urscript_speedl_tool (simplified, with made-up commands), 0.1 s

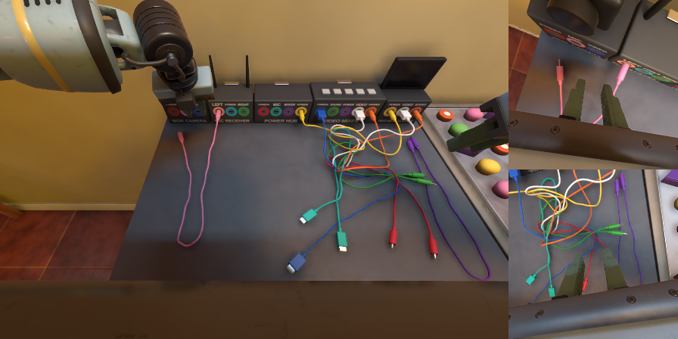R 346 249 223, -1 94 34, 100 0 0, 27. L -144 334 408, -5 94 35, 99 -1 16, 24. Base. Head 0 55. Camera 432, 0 82 57, 100 0 0

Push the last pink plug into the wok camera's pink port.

right: speedl(in_tool([0.000, 0.000, 0.000, 0.00, 0.00, 0.00]), a=5)
right: rq_move(193)
left: speedl(in_tool([-0.050, -0.156, 0.056, 0.21, -0.01, -0.58]), a=5)
left: rq_move(200)
set_base([0.000, 0.000, 0.00])
set_head([0.00, 0.00])
